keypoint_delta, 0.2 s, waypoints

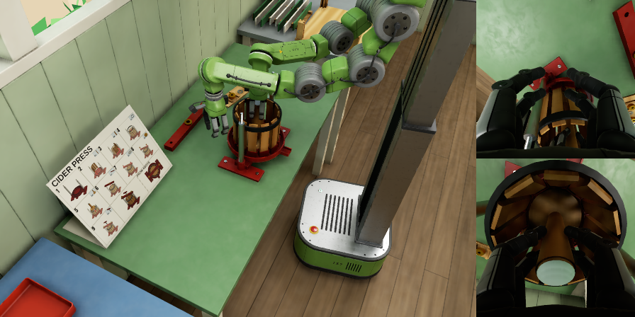R 76 1036 1200, -2 100 0, -12 -1 -99, 24, tips 20 -19 146, 18 20 146, -18 18 146, -18 -19 146. L -77 1007 1080, 0 100 0, -43 0 90, 30, tips 18 23 147, 18 -23 147, -18 -23 147, -18 23 147. Base. Camera 1228, 0 73 68, 100 0 0

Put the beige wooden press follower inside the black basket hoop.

R501472499501499513498499489t499492500i500509500m500511500r500490500 L500500501501501495497501503t500500500i500500500m500501500r500500500 B500500500
